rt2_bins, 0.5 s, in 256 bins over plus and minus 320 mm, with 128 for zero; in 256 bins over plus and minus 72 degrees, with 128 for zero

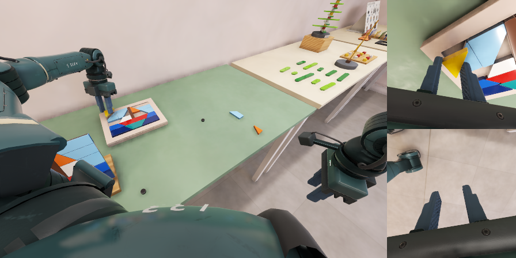R 381 -160 81, 0 0 -100, 100 -5 0, 35. L 366 620 53, -25 -7 -97, 25 -97 1, 29. Base. Head 29 46. Camera 100 39 460, 61 33 -72, 48 -88 0

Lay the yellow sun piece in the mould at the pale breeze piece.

0 128 128 128 128 128 128 175 128 129 127 123 127 129 210 128 128 128 128 128
